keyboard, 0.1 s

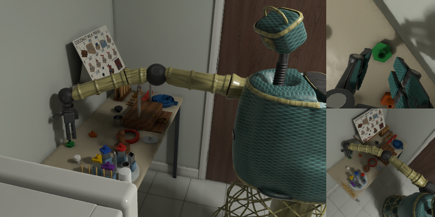R -488 931 1469, -1 100 0, -32 0 95, 45. Camera 1005, 1 46 89, 100 -2 0

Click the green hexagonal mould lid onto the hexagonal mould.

-
